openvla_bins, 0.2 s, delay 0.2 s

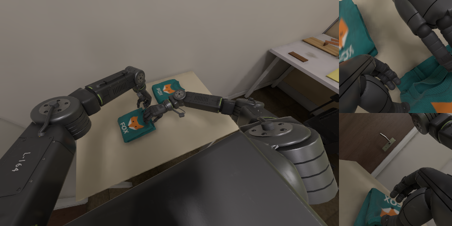R -102 47 601, -55 67 49, -69 -3 -73, 30, tips 13 18 105, 18 60 105, 4 61 105, -11 61 102, -23 62 92. L -156 -39 657, -46 69 56, -72 8 -69, 30, tips 12 -18 104, 17 -61 105, 4 -60 105, -10 -61 102, -24 -63 92. Base. Camera 599, 0 -54 -84

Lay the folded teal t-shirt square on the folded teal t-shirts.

135 120 124 135 141 121 95 128 128 128 128 128 128 128 128 128 128 128 128 128 128 128 127 123 117 137 140 121 95 128 128 128 128 128 128 128 128 128 128 128 128 128 128 128 128 128 128
